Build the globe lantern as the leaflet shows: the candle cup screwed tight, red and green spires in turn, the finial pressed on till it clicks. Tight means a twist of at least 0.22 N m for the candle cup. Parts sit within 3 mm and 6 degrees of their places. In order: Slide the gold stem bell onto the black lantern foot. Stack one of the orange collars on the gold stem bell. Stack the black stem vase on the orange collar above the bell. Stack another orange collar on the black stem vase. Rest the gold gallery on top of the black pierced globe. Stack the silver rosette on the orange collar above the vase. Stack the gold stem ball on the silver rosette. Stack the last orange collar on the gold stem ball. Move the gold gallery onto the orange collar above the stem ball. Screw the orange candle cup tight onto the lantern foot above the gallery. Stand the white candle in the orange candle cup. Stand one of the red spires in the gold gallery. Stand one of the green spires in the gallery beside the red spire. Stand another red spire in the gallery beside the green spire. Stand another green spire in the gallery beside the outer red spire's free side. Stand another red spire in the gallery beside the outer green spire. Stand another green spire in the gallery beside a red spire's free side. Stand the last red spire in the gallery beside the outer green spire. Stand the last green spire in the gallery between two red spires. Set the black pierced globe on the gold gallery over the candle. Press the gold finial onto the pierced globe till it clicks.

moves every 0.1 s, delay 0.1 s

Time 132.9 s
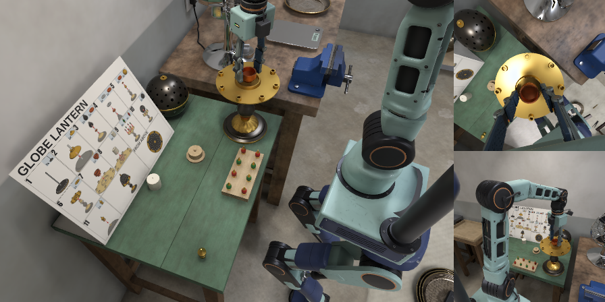C552 R515641431499600501560500580056e578550371

R500500500501449500500
R500500500500450499500
R500500500500450499500
R500500500501450500500
R500500500501449500500
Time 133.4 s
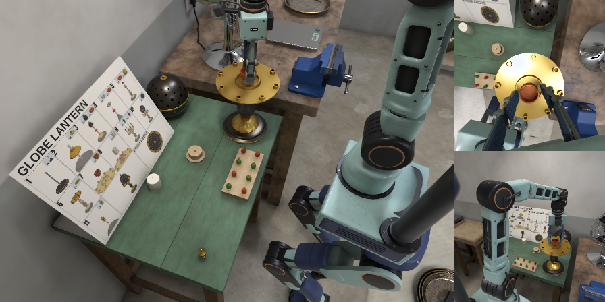C552 R515641431499600501467499595056e578550371

R500500500500450500500
R500500500500450500500
R500500500501450500500
R500500500501449500500
R500500500500450500500
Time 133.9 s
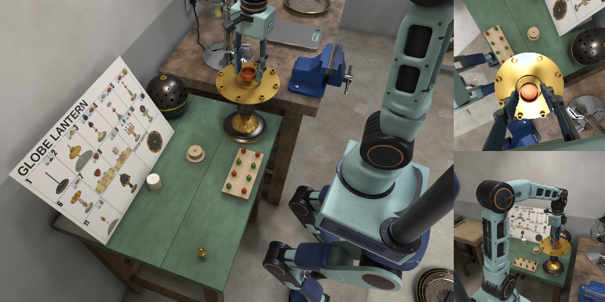C552 R515641431499600501404499526056e578550372

R500500500500450500500
R500500500501450500500
R500500500501467500500
R500500500500488500500
R500500500500498500500
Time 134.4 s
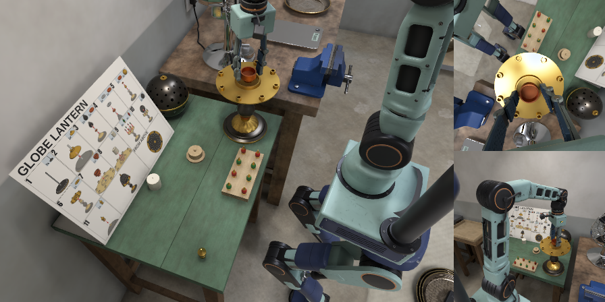C552 R515641431499600501408500460056e578550372

hold
R500500500500500500484
hold
R500500500
hold
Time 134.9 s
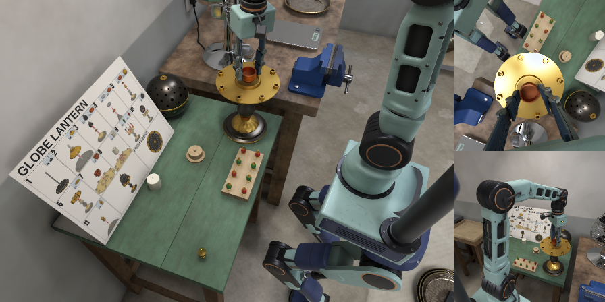C552 R515641431499600501409499459045e578550372

hold
hold
R500500500500502500494
R500500500500518500500
R500500500500538500500
R500500500500548500500
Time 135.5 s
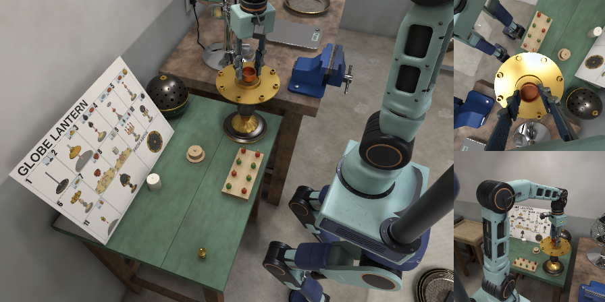C552 R515641431499600501401499487045e578550372

R500500500499551500500
R500500500499550500500
R500500500500550500500
R499500500500551500500
R499500500499550500500
